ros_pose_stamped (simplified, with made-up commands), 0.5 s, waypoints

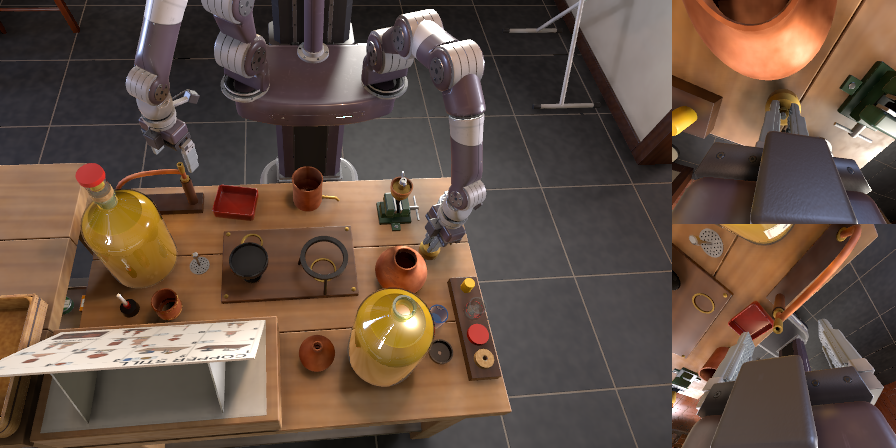R 298 -353 904, 0 0 -100, -57 -82 0, 94. L 486 277 744, 3 -14 -99, -96 -29 1, 15. Base. Camera 1039 -84 1813, -50 9 -86, 9 99 6
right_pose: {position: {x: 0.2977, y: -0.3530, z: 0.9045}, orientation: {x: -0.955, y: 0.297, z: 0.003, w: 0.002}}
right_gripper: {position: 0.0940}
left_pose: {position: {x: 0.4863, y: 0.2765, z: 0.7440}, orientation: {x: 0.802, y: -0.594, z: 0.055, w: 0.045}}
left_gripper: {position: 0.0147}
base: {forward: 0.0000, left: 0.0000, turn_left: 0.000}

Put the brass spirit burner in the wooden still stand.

right_pose: {position: {x: 0.2982, y: -0.3529, z: 0.9042}, orientation: {x: -0.956, y: 0.293, z: 0.004, w: 0.002}}
left_pose: {position: {x: 0.4863, y: 0.2765, z: 0.7790}, orientation: {x: 0.835, y: -0.546, z: 0.057, w: 0.041}}
left_gripper: {position: 0.0087}
